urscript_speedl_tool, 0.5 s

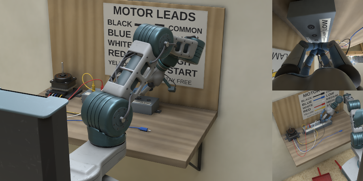R -8 639 1631, -60 72 34, -79 -50 -35, 3, tips 0 -10 157, 11 0 157, 0 12 160, -14 0 160. Camera 719, 0 37 93, 100 0 0

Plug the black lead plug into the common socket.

speedl(in_tool([0.005, -0.014, 0.013, -0.06, 0.07, 0.09]), a=5)
rq_move(255)
set_thumb([0.000, 0.000, 0.000])
set_index([0.000, 0.000, 0.000])
set_middle([0.000, 0.000, 0.000])
set_ring([0.000, 0.000, 0.000])
